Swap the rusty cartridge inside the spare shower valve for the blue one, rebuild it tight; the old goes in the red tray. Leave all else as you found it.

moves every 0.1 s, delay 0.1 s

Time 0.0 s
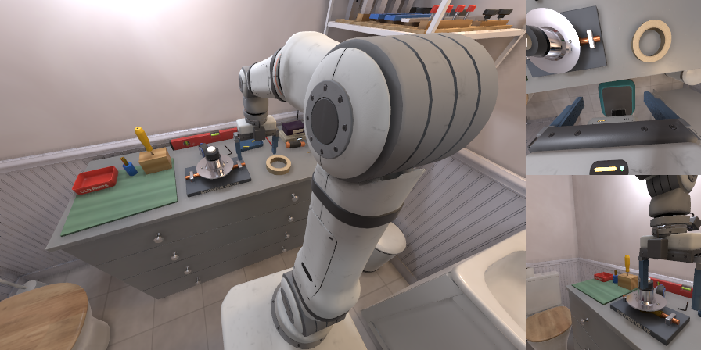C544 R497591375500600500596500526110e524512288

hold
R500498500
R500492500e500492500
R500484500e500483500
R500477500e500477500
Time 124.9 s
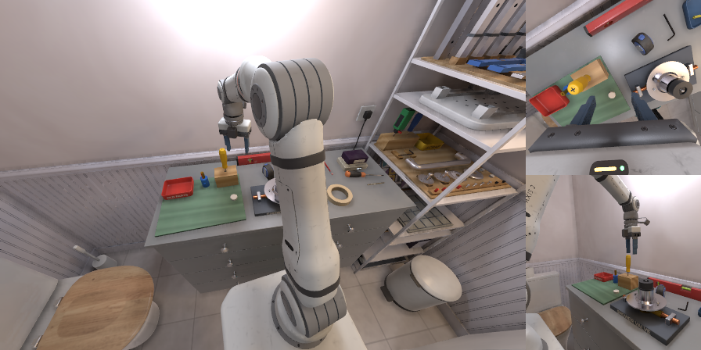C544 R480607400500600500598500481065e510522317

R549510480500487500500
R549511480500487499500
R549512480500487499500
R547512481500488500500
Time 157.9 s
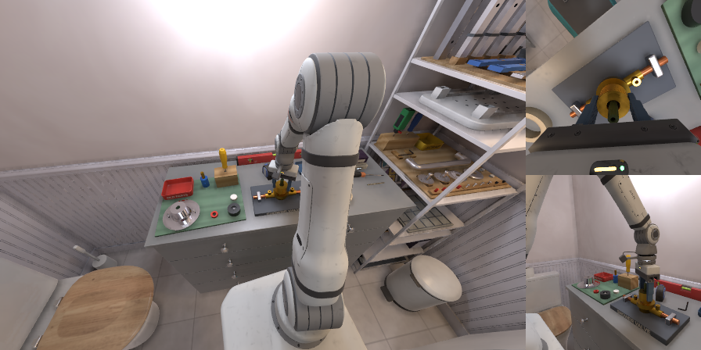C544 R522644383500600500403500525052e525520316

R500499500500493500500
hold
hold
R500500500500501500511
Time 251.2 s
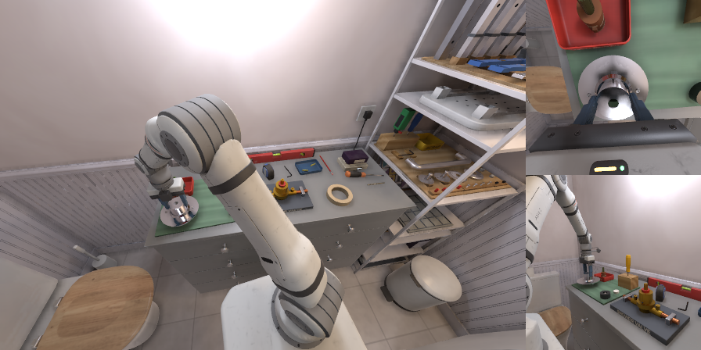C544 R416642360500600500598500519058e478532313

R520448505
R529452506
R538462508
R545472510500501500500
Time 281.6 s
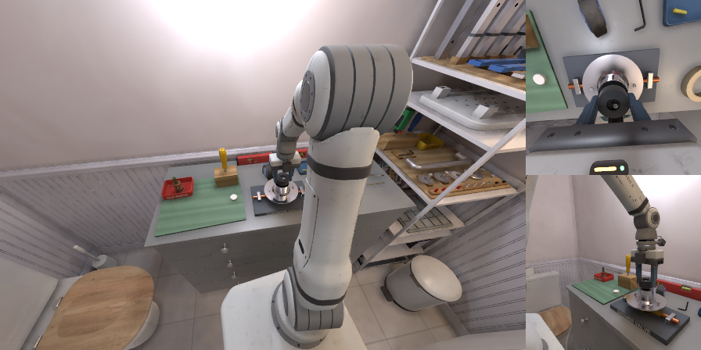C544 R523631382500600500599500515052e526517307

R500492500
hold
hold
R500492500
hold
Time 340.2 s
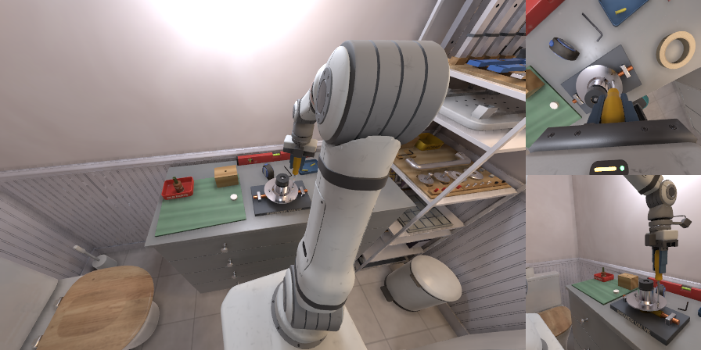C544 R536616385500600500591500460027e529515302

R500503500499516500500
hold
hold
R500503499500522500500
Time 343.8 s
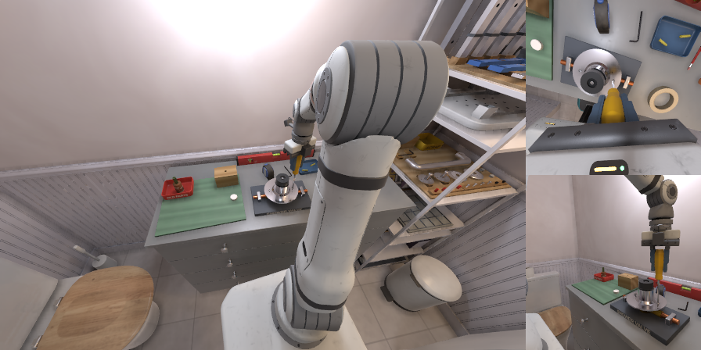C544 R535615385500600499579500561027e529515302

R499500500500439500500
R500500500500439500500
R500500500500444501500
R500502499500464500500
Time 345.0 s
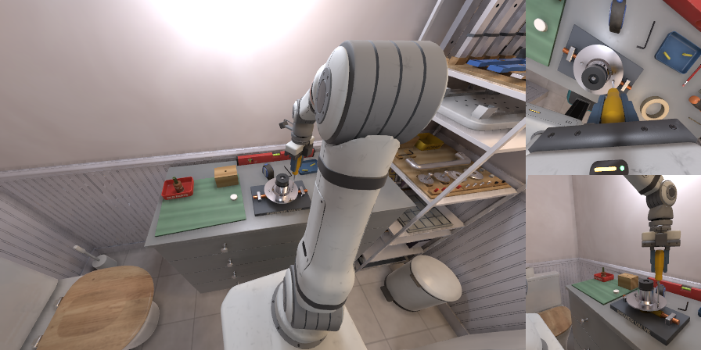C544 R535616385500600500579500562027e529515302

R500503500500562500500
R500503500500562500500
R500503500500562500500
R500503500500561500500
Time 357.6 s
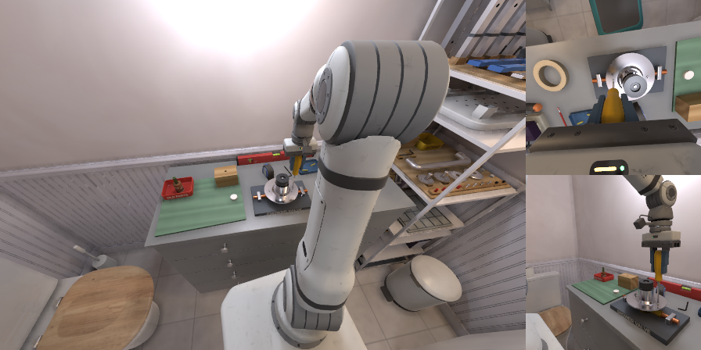C544 R535616384500600500401500489027e529515301

R500498500500454500500
R500499500500442500500
R500500500499440500500
R500500500499440500500
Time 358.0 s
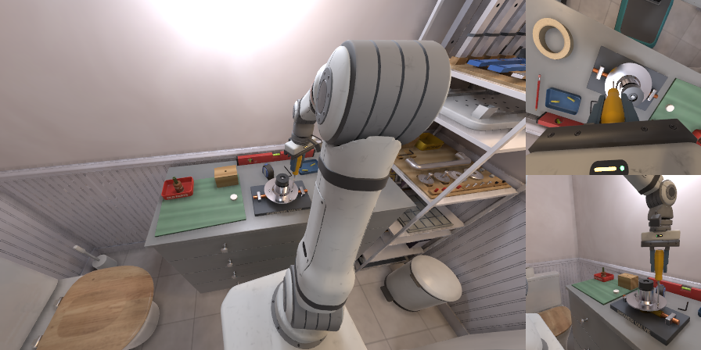C544 R535616384500600500427500432027e529515301

R500500500500440500500
R500499500500440501500
R500499500500440501500
R501500500500439500500
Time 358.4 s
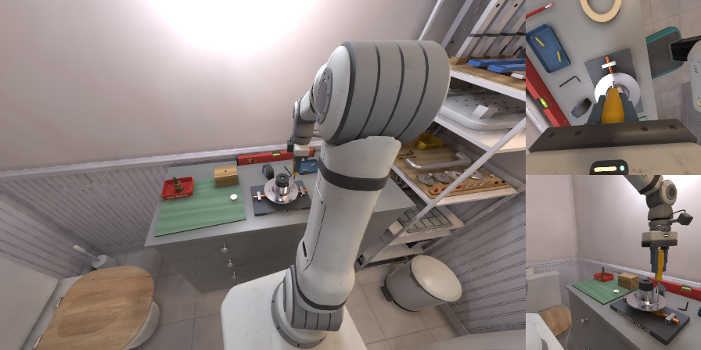C544 R535616385500600500505500400027e529515301

R500500500500439500500
R500499500500440500500
R500499500500440500500
R500500500500439500500
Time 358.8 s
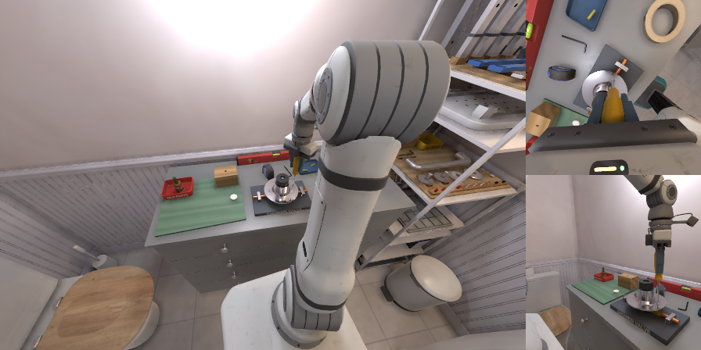C544 R535616385500600500579500439027e529515301

R500500500499439500500
R500500500499440500500
R500500500500440500500
R500500500500440500500
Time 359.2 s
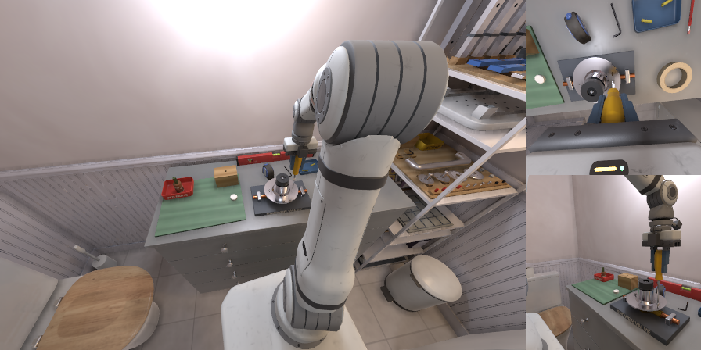C544 R535616385500600499598500522027e529515302

R500499500500440500500
R500500500500439500500
R500500500500439500500
R500499499500440500500
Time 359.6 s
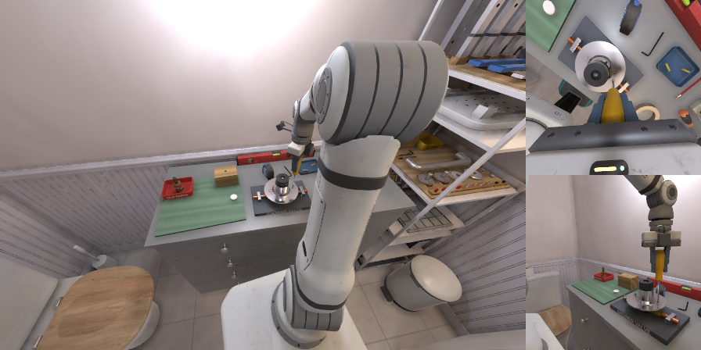C544 R535616385500600500546500589027e529515302

R500500500500444500500
R500502500500464500500
R500504500500489500500
R500504500500521500500
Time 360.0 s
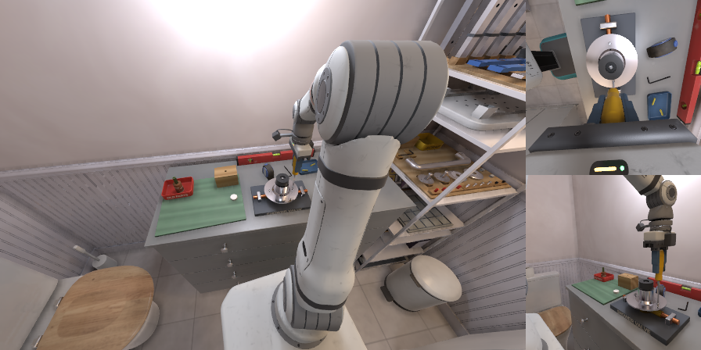C544 R535616385500600500484500599027e529515302

R500504500500546500500
R500503500500559500500
R500503500500561500500
R500503500500562500500
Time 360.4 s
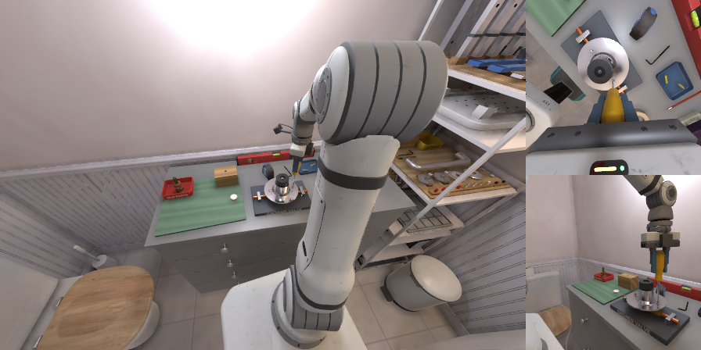C544 R535616385500600500546500589027e529515302

R500503500500562500500
R500503500500561500500
R500503500500561500500
R500503500500562500500
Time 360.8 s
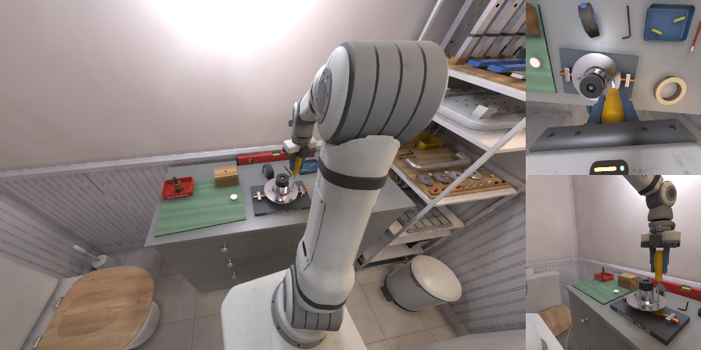C544 R535616385500600500597500523027e529515302

R500503500500562500500
R500503500500561500500
R501503500500561500500
R500503500500562500500
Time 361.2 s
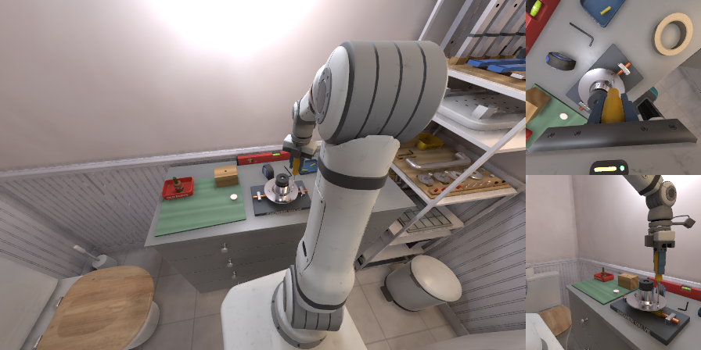C544 R535616385500600500580500440027e529515302

R500503499500562500500
R500503499500561500500
R500503500500561500500
R500503500500562500500
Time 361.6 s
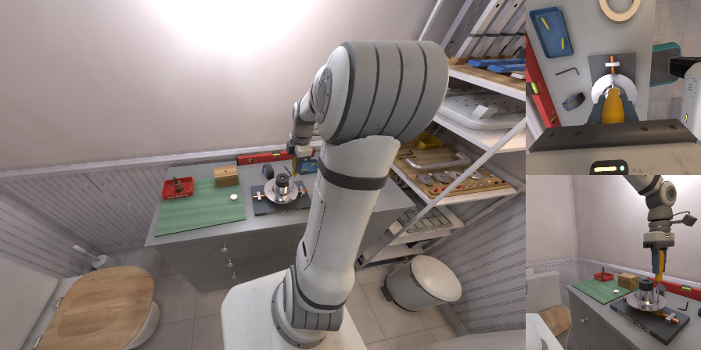C544 R535616385500600500506500400027e529515302

R500503500500562500500
R500503500500562500500
R500503500500561500500
R500503500500561500500
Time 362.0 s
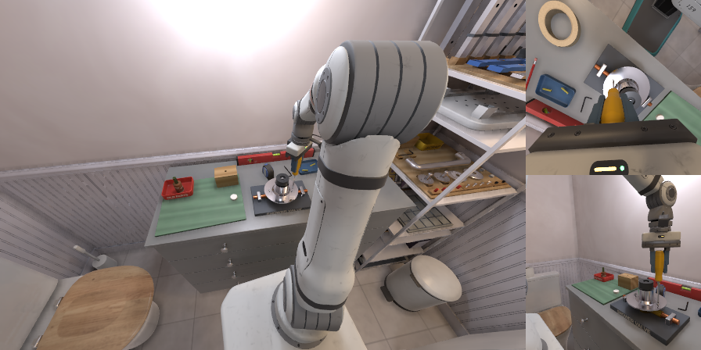C544 R535616385500600500427500431027e529515302

R500502500500558500500
R500500500500538500500
R500498500500512500500
R500498500500481500500
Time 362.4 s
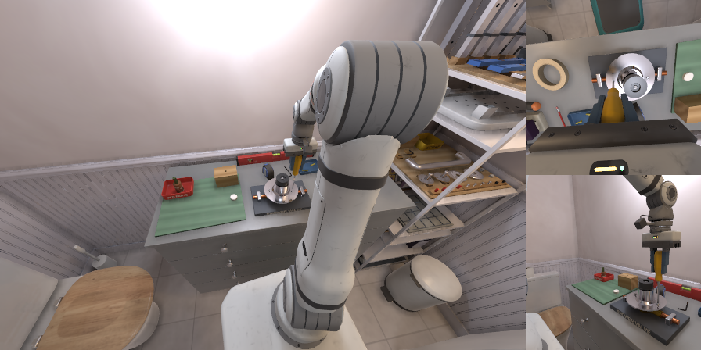C544 R535616384500600500401500489027e529515302

R500498500500458500500
R500499500500447500500
R500499500500445500500
R500500499500444500500
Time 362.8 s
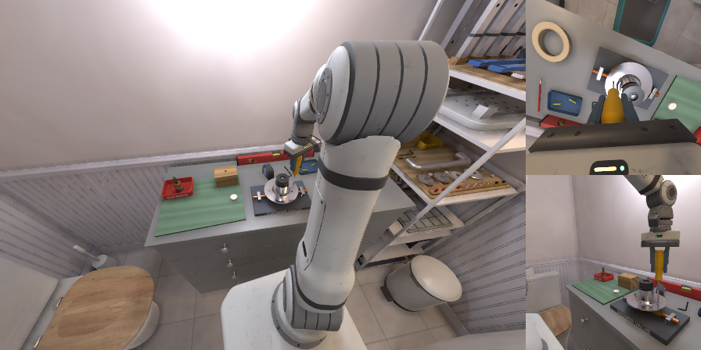C544 R535616385500600500424500436027e529515302

R500500500500444500500
R500500500499444500500
R500499500499444500500
R500500500500444501500
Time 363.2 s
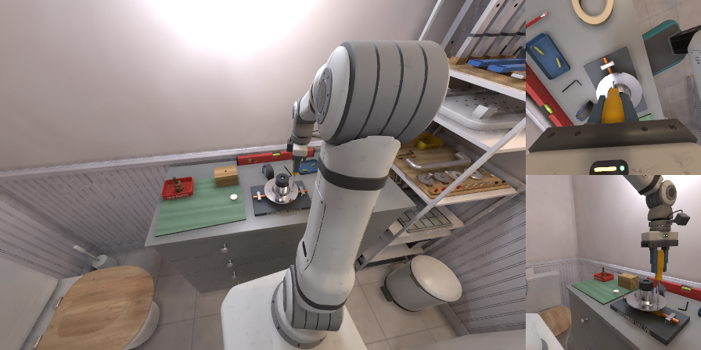C544 R535616384500600500494500400027e529515302

R501500500500445501500
R501500500500445500500
R500499500500444500500
R499499500500444500500
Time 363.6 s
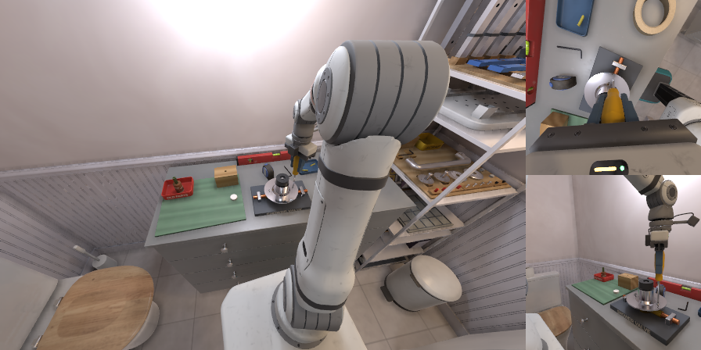C544 R535616385500600500567500426027e529515302

R500499500500444500500
R500500500500444500500
R500500500499448500500
R500502500499467500500
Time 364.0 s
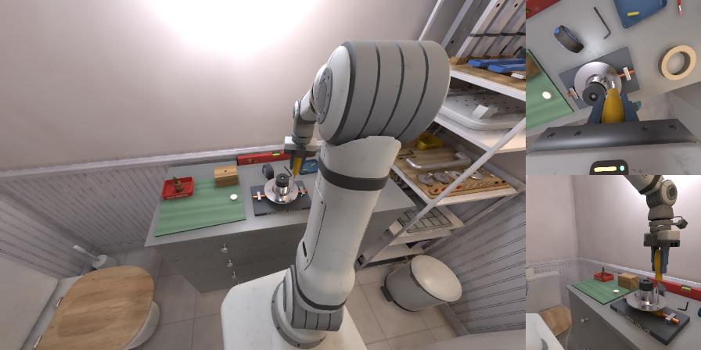C544 R535616385500600500600500497027e529515301

R500504500500487500500
R500504500
hold
hold
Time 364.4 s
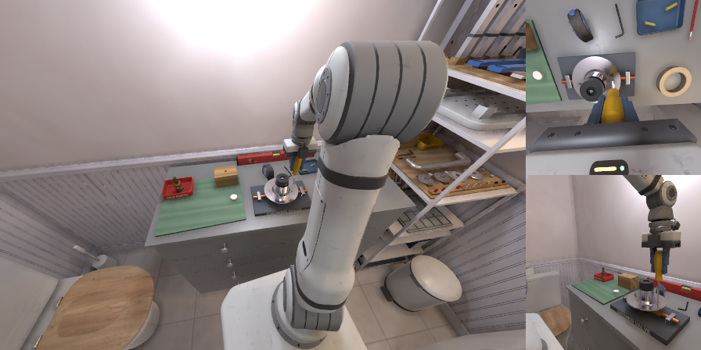C544 R535616385500600500599500517027e529515302

R500503499500512500500
R499503499500524500500
R499503499500530500500
R499503500499531500500
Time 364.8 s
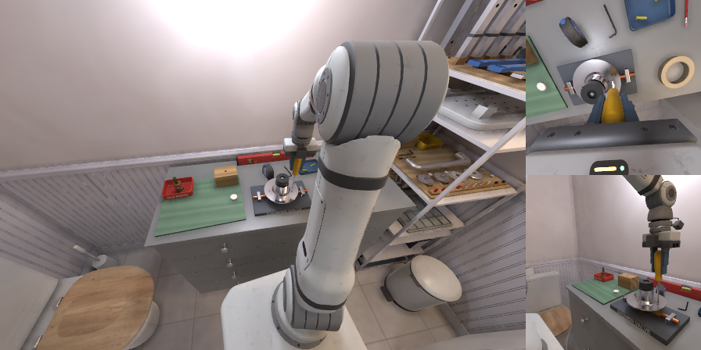C544 R535616385500600501600500496027e529515302

R500503500499531500500
R500503500500530501500
R500503499500530501500
R500503500500531501500
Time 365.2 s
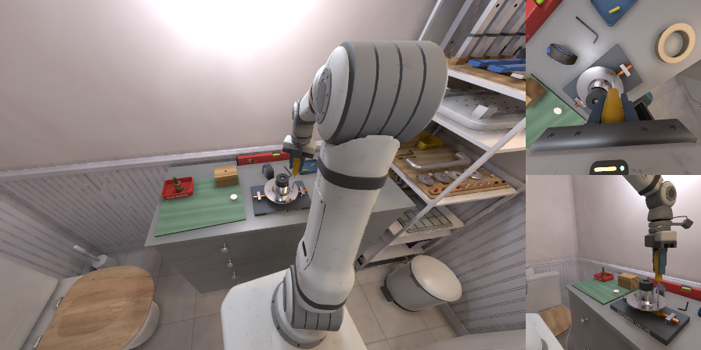C544 R535616385500600500590500456027e529515302

R499503500499532500500
R499503500499532500500
R499503500500531500500
R500503499500530501500
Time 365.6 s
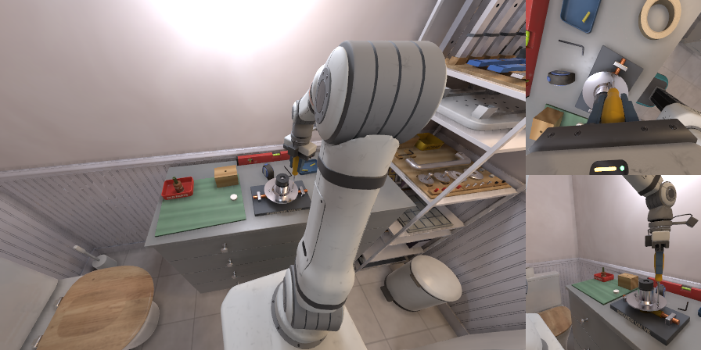C544 R535616385501600500563499422027e529515302

R500503500500524501500
R500503500500517501500
R500503500500513500500
R500503500500512500500
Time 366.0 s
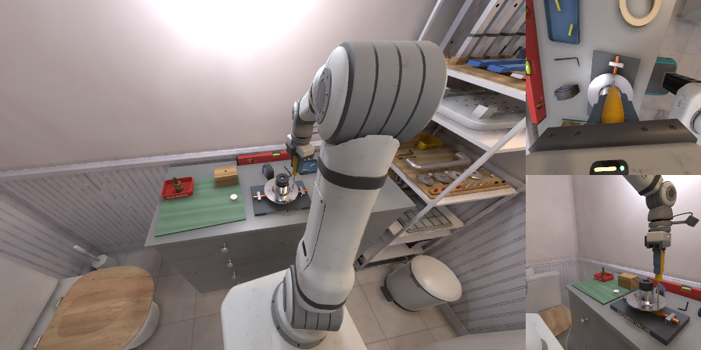C544 R535616385500600500539500408027e529515302

R500503500500512501500
R500503500500512501500
R500503500500512500500
R500503500500513500500
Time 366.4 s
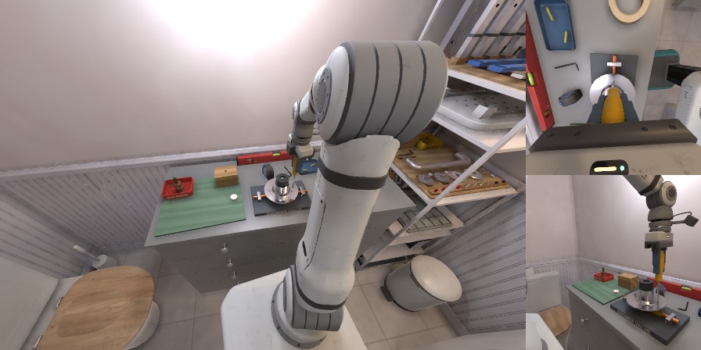C544 R535616385500600500526500403027e529515302

R500503500500513500500
R500503500500512500500
R500503500500512500500
R500503500500513500500
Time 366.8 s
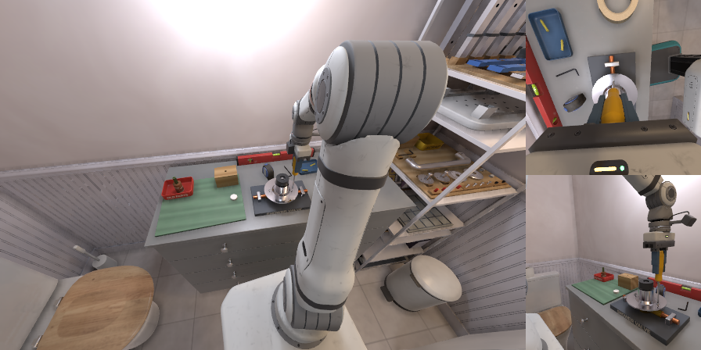C544 R535616385501600500512500401027e529515302

R500500500500500500500
hold
R500500500500497500500
hold
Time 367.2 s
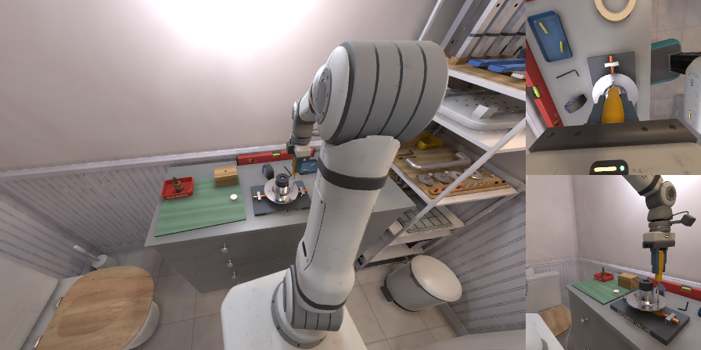C544 R535616385501600500511500401027e529515302

hold
R501494500500496500500
R501486501500490501500
R500475500500473501500
R499468500499457500500
